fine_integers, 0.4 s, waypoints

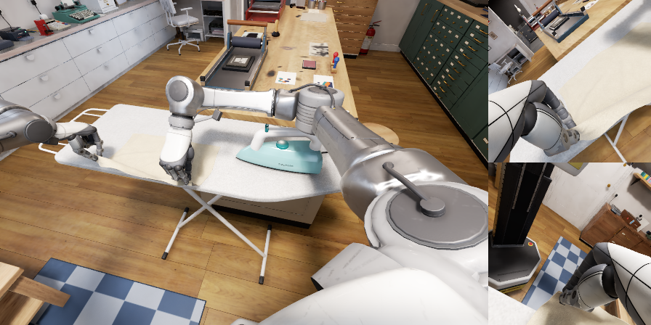R 541 -109 939, 0 0 -100, -66 76 0, 0, tips 17 44 135, 18 58 136, 7 48 68, -11 46 60. L 780 99 940, -1 1 -100, -65 76 1, 0, tips 17 -44 133, 19 -59 134, 7 -48 68, -11 -46 61. Camera 125 -43 1413, 58 -37 -72, -53 -85 0
54066,-10945,93945,-10991,29430,-27,0,1736,4405,13525,1754,5816,13634,659,4827,6788,-1114,4632,6010,77977,9868,93978,10901,-29426,-172,0,1750,-4352,13291,1924,-5890,13403,749,-4830,6786,-1128,-4632,6065

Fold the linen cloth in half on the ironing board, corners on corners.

54117,-11108,93876,-10990,29430,-12,5,2049,6950,12460,2242,3131,12488,660,4805,6809,-1110,4550,6068,78191,9759,93813,10890,-29425,-189,0,1848,-6043,12591,2086,-4332,12739,738,-4760,6846,-1137,-4588,6116
